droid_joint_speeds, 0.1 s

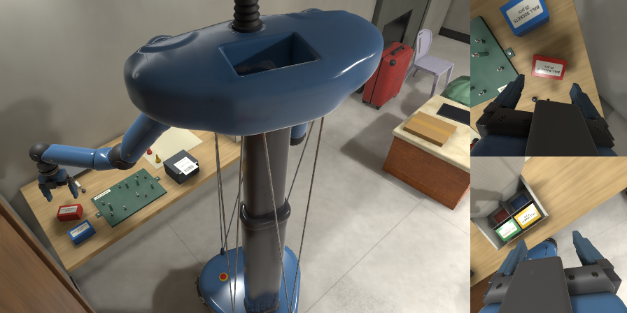R joints 9 5 120 2 -111 -9, 484 -273 1074, 26 0 -97, 1 -100 1, 94. L joints 66 33 64 -7 -98 102, 277 720 987, -12 2 -99, 20 98 0, 94. Torso joints 830. Base. Camera -790 277 2049, 69 -19 -70, -30 -95 -4

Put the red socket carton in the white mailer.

[0.00, 0.00, 0.00, 0.00, 0.00, 0.00, 0.00, 0.01, -0.01, -0.27, 0.00, 0.28, 0.02, 0.00, 0.000, 0.000, 0.000, 0.00]
